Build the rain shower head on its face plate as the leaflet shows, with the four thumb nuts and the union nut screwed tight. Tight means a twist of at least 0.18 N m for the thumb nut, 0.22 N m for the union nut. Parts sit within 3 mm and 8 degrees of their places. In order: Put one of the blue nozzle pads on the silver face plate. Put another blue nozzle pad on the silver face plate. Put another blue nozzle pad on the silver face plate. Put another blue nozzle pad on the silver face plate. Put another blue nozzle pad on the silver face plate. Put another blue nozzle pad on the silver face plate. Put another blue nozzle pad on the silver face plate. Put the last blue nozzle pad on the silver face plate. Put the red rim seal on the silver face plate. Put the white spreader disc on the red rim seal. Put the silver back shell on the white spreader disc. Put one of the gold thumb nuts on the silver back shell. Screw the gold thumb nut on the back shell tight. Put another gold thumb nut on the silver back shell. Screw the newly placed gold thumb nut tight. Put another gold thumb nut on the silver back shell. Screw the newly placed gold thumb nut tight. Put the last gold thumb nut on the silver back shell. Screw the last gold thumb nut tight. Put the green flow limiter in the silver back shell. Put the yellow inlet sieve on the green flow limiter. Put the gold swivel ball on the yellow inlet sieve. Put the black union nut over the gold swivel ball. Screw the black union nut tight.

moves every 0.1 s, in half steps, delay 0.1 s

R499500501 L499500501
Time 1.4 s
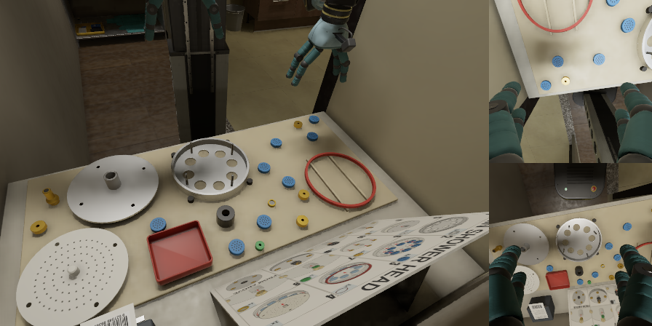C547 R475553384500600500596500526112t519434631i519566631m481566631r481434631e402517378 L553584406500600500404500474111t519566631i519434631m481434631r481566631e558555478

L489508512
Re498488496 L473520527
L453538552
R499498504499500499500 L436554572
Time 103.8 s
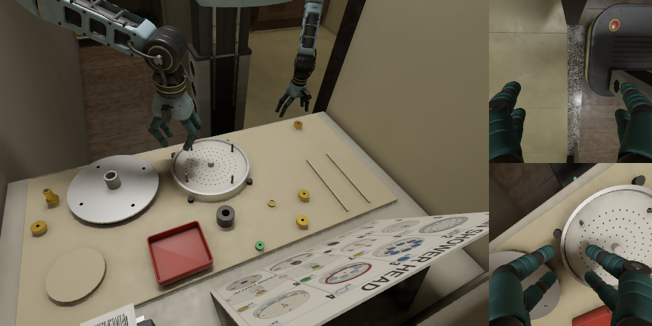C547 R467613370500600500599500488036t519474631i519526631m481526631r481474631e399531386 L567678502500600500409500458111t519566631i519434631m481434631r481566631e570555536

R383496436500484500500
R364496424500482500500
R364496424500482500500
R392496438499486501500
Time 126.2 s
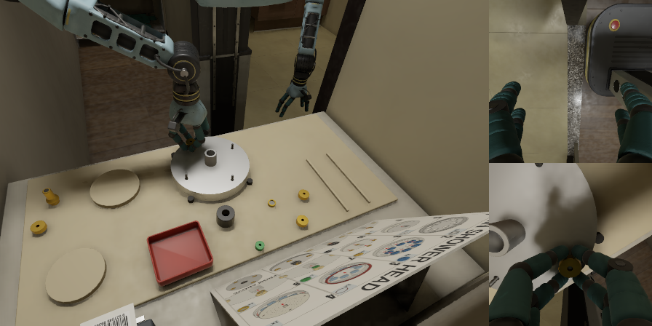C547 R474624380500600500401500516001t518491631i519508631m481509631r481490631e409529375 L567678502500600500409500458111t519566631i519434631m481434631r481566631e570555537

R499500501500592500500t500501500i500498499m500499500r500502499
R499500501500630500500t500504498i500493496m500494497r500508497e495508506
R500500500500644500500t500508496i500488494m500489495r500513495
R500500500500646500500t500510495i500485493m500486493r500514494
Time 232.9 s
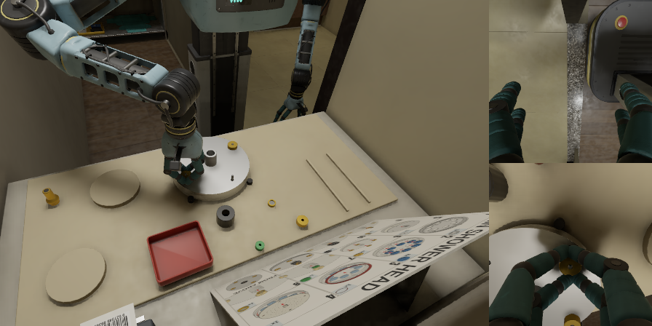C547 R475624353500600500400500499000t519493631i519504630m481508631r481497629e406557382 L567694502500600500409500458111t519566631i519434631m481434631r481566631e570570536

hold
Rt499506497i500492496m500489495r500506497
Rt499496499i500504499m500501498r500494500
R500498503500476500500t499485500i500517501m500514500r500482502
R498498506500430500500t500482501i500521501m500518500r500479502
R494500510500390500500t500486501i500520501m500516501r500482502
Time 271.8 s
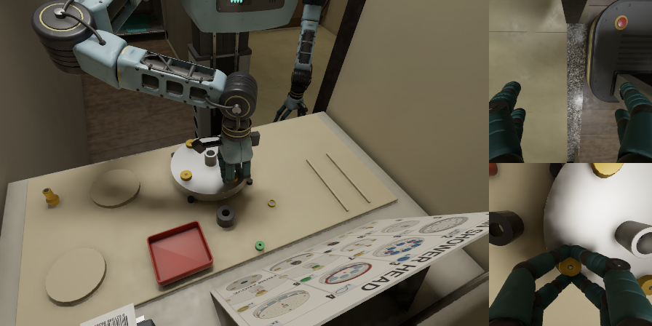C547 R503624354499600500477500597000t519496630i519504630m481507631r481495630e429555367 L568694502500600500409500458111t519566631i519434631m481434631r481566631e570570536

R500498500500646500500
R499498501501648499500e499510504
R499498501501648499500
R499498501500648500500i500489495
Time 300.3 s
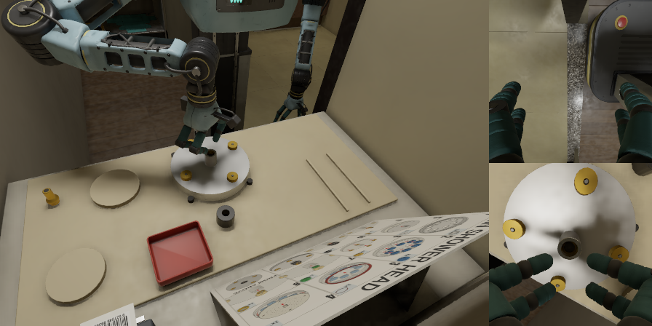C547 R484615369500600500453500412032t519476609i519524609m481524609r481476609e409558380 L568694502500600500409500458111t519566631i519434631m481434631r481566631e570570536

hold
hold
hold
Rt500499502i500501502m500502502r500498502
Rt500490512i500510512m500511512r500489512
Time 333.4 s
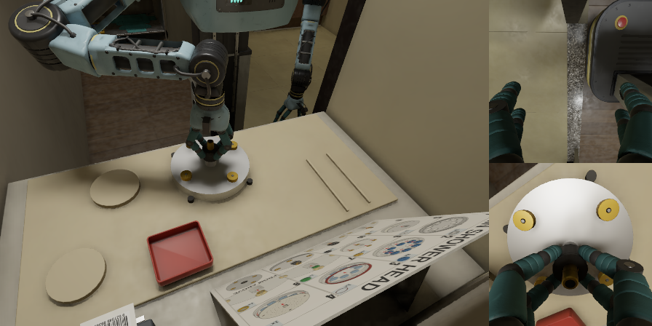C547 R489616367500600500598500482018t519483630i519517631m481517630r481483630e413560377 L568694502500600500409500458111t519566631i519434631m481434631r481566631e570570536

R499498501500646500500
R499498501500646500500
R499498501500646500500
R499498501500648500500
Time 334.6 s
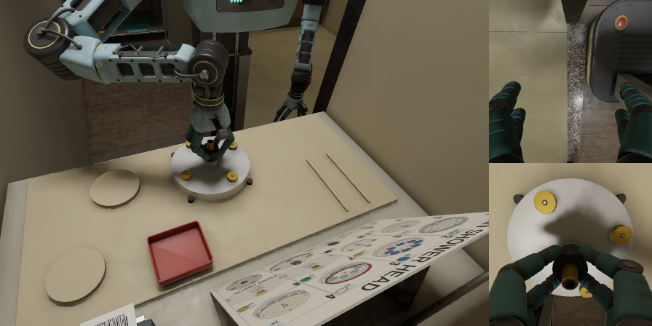C547 R488617367500600500406500465018t519483630i519517630m481517630r481483630e414568381 L568694502500600500409500458111t519566631i519434631m481434631r481566631e570570536

R500498500500504500500
hold
Rt499511496i501481492m501481492r501518492
Rt500505498i500491497m500491497r500508497
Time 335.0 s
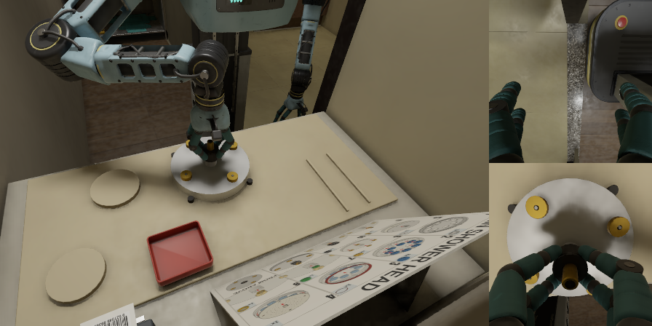C547 R489617367500600500404500473018t519483630i519517630m481517630r481483630e414568381 L568694502500600500409500458111t519566631i519434631m481434631r481566631e570570536

R500496500t500499500i500501500m500501500r500499500
R500496500499466499500t500498500i500503500m500503500r500498500
R500496500499418499500t500496500i500504500m500504500r500496500
R500498500500378500500
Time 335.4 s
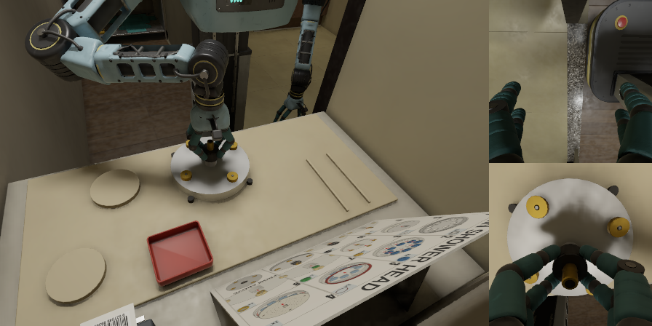C547 R489616367500600500405500469022t519481630i519519631m481519631r481481631e414568381 L568694502500600500409500458111t519566631i519434631m481434631r481566631e570570536

R499500501500360500500t500498500m500502500e497478489
R499500501500354500500
R499500501500352500500i500502500m500502500r500499500
R500498500500352500500t499499501i500502500m500502500r500498500
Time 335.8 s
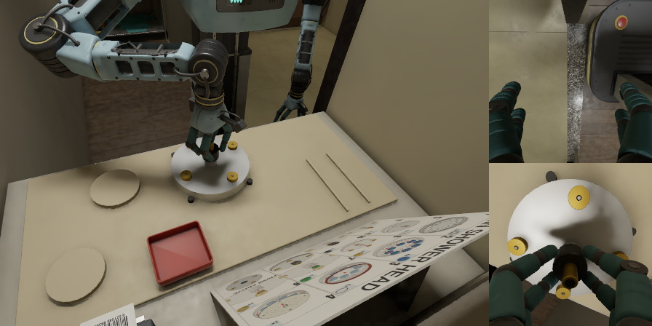C547 R489616367500600500454500411027t519478630i519522631m481522631r481478631e413565379 L568694502500600500409500458111t519566631i519434631m481434631r481566631e570571536

R500498500500354500500t499498501i500502500m500502500
R500500500500354500500
R499500501500354500500i500501500
R499500501499354501500t500499500e500482492
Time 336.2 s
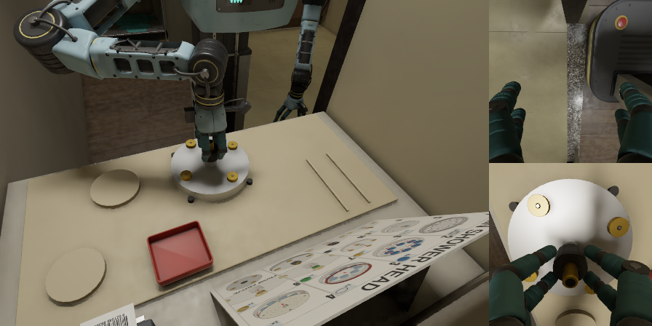C547 R489616367500600500540500408031t519476631i519524631m481524631r481476631e413562378 L568694502500600500409500458111t519566631i519434631m481434631r481566631e570571537

R501498501499354501500m500501500
R501498501500354500500
R500500500500354500500
R499500501500354500500
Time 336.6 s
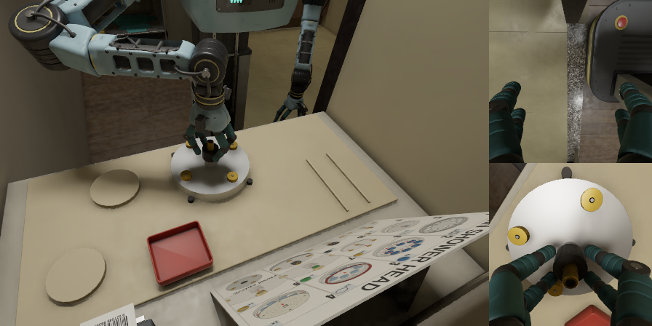C547 R489616367500600500596500472032t519475631i519524631m481524631r481476631e413560377 L568694502500600500409500458111t519566631i519434631m481434631r481566631e570571537

R500500500499354501500
R499500501499354501500
R500500500499354501500
R500498500500352500500
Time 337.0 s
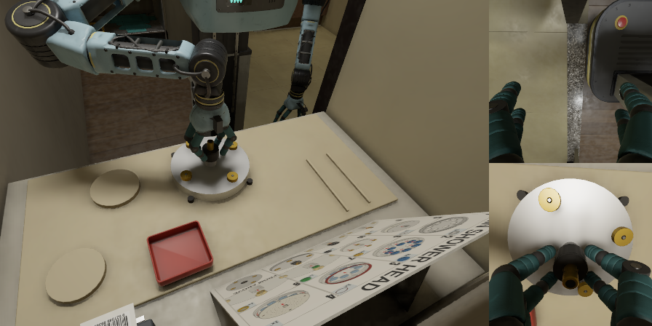C547 R489616367500600500583500556032t519475631i519524631m481525631r481476631e413558376 L568694502500600500409500458111t519566631i519434631m481434631r481566631e570571537

R500498500500352500500t500502500i500498500m500498500r500501500e500484494
R500498500500354500500i500496500m500497500r500503500
R499500501499356501500t500501500i500499500m500499500r500500501
R499502501499390501500t500510500i500493500m500490500r500510500
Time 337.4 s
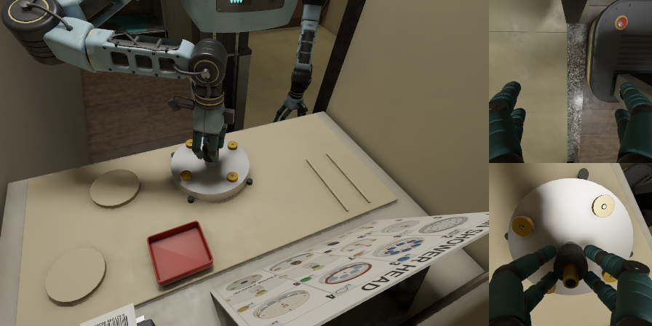C547 R489616367501600500508500600029t519477631i519523631m481523631r481477631e413556375 L568694502500600500409500458111t519566631i519434631m481434631r481566631e570570536

R499502501499438501500i500495500
R499502501500504500500t500505500i500495500m500496500r500505500
R499500501500560500500t500503498i500494498m500495498r500505498
R499502501500598500500t500508496i500486494m500486494r500514494
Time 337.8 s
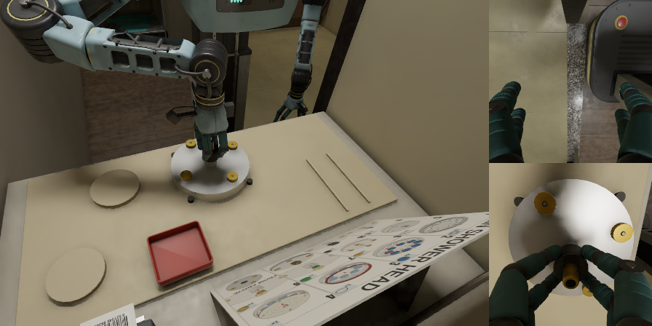C547 R489616367500600500464500593020t519483632i519519631m481519632r481482632e413555375 L568694502500600500409500458111t519566631i519434631m481434631r481566631e570570536

R499500501500616500500t500514493i500479490m500478490r500521490
R499500501500596500500t500514494i500479490m500478490r500522490
R499500501500556500500i500480491r500521491
Rm500479491
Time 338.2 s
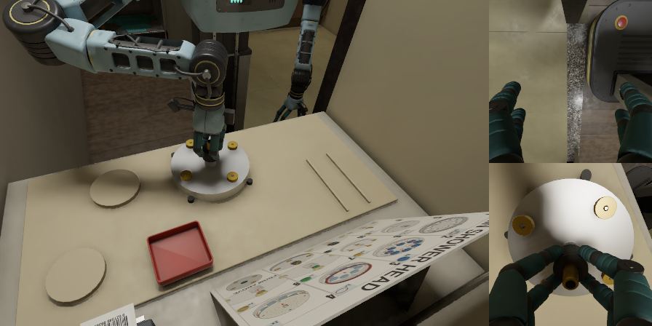C547 R489617367500600500522500597017t519484630i519517630m481517630r481483630e413557376 L568694502500600500409500458111t519566631i519434631m481434631r481566631e570570536

hold
hold
R499498501500502500500
R499498501500518500500
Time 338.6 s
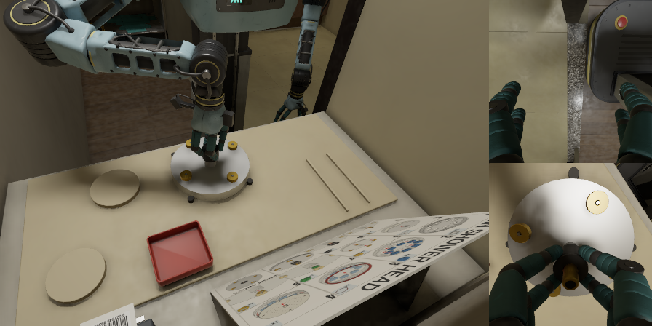C547 R489617367500600500531500595016t519484630i519517630m481517630r481483630e413557376 L568694502500600500409500458111t519566631i519434631m481434631r481566631e570570536

R499498501500534500500
R499498501500546500500e499496499
R500498500500552500500
R500498500500552500500
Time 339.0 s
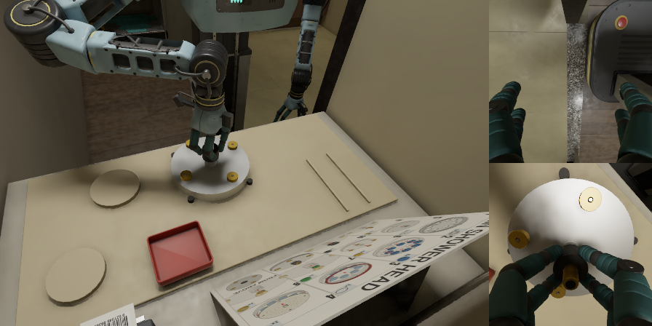C547 R489617367500600500546500589016t519484630i519517630m481517630r481483630e413557376 L568694502500600500409500458111t519566631i519434631m481434631r481566631e570570536

R499498501500552500500
R499498501500552500500
R499498501500554500500
R500498500500554500500
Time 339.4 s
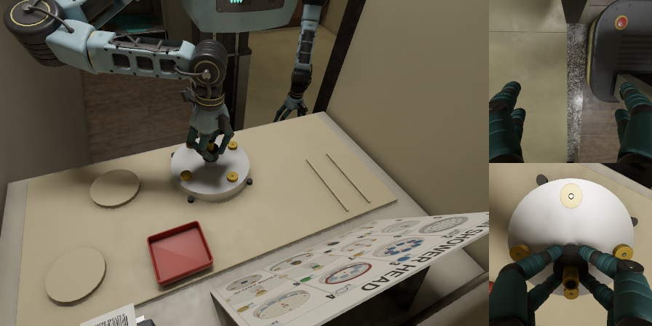C547 R489617367500600500571500571016t519484630i519517630m481517630r481484630e413557376 L568694502500600500409500458111t519566631i519434631m481434631r481566631e570570537

R500498500500552500500
R500498500500544500500
R500498500500532500500
R500500500500498500500
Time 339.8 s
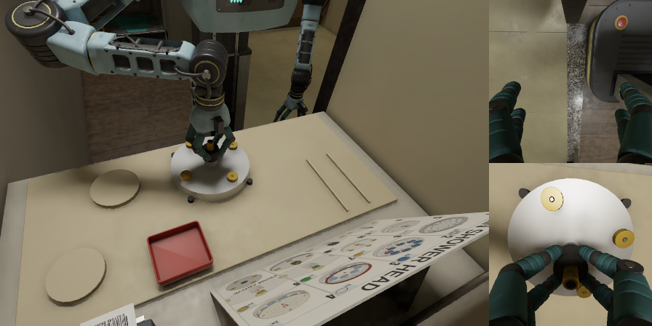C547 R489617367500600500588500548016t519484630i519516630m481518631r481484630e413558376 L567694502500600500409500458111t519566631i519434631m481434631r481566631e570570537

Rt499513495i501481492m501478490r501519491
hold
hold
hold
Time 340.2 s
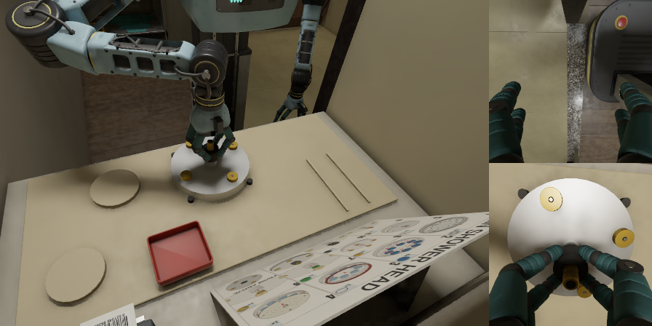C547 R489617367500600500587500549016t519484630i519516630m481517630r481484630e413558376 L568694502500600500409500458111t519566631i519434631m481434631r481566631e570570536

R499498501500512500500
R499498501500520500500
R500498503500526500500
R500498503500526500500
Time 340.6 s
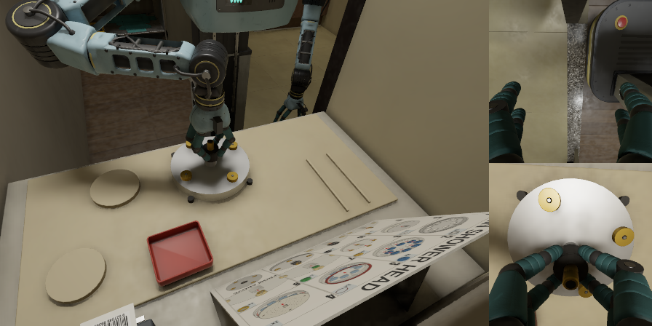C547 R489617367500600500589500545016t519484630i519516630m481517630r481484630e413558376 L568694502500600500409500458111t519566631i519434631m481434631r481566631e570571537

R500498503500528500500
R499498501500528500500
R500498503500500500500
hold
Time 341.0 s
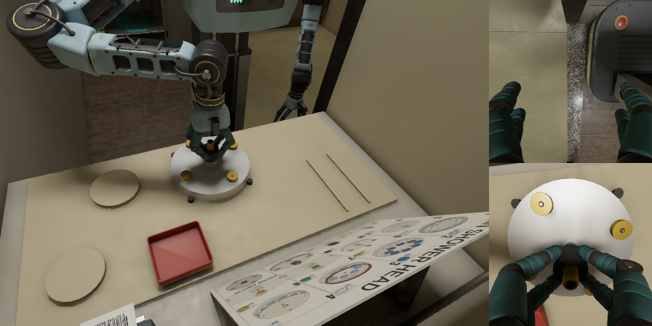C547 R489617367500600500595500532016t519483630i519516630m481518630r481484630e413559376 L568694502500600500409500458111t519566631i519434631m481434631r481566631e570570536

hold
R499498501500500500500
hold
Rt499512496i501481492m501478490r501520491
R500498503500508500500i501481492m501478490r501520491
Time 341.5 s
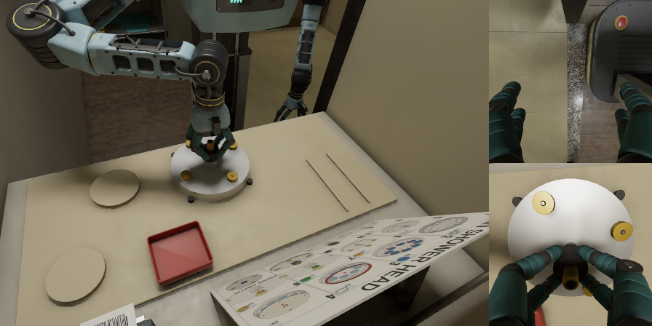C547 R489617367500600500593500537016t519484630i519516630m481518630r481484630e413558376 L568694502500600500409500458111t519566631i519434631m481434631r481566631e570570536

R500498503500518500500i501481492m501478490r501520491
R500498503499524499500i501481492m501478490r501520491
R500498503499528499500t499513495i501482492m501478490r501520491
R499498501500530500500i501482492m501478490r501520491
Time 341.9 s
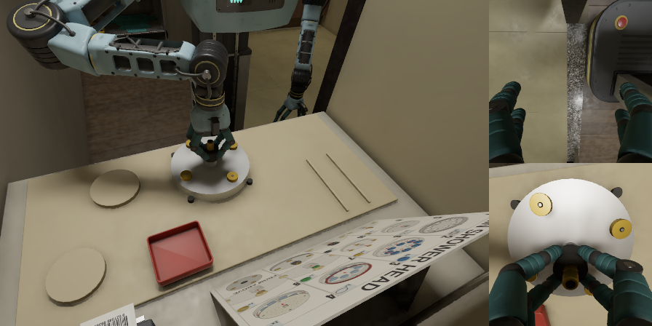C547 R489617367500600500595500531016t519483630i519516630m481518630r481484630e413559376 L568694502500600500409500458111t519566631i519434631m481434631r481566631e570570536

R500498503500496500500i501482492m501477490r501519491
Ri501482492m501477489r501520491
Ri500481491m500479491
hold
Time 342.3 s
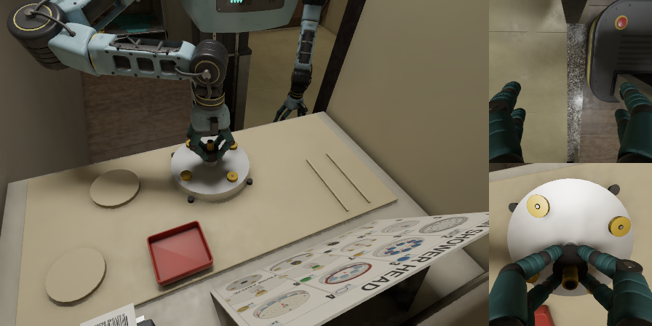C547 R489617367500600500596500529016t519484630i519516630m481518630r481483630e413559377 L568694502500600500409500458111t519566631i519434631m481434631r481566631e570570537

hold
R499498501500512500500
R499498501500520500500
R499498501500528500500
